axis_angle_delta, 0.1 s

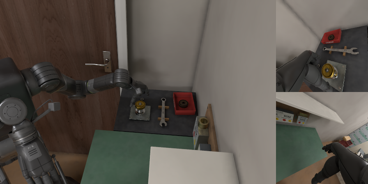R 427 82 378, 0 0 -100, 100 0 0, 96, tips 15 -12 123, 21 106 124, 4 106 125, -13 107 122, -28 104 102. L 93 642 109, 1 0 -100, 11 -99 0, 71, tips 15 12 123, 15 -104 124, 6 -44 75, -10 -40 66, -22 -39 60. Base. Camera 884 71 1059, -60 42 -68, 57 82 0

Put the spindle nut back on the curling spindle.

right position: 0.0 0.0 0.0
left position: -0.5 0.4 -0.1; gripper: 5.5; thumb: 0.0 -1.3 0.1; index: 0.0 1.2 0.1; middle: 0.0 0.0 0.1; ring: 0.0 0.0 0.0; little: 0.0 0.0 0.0
